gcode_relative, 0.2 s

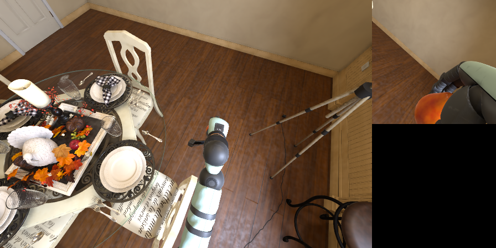R 576 -57 360, 24 -3 -97, 97 -10 24, 43, tips 15 18 124, 23 76 125, 5 76 125, -13 69 122, -33 69 109. Base. Head 9 62. Camera 264 10 978, 47 7 -88, 15 -99 0

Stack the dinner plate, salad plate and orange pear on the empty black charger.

G91 G1 X0.0 Y0.0 Z0.0 A0.0 B0.0 C0.0 S28.1
M100 (base) -23.5 51.0 6.5
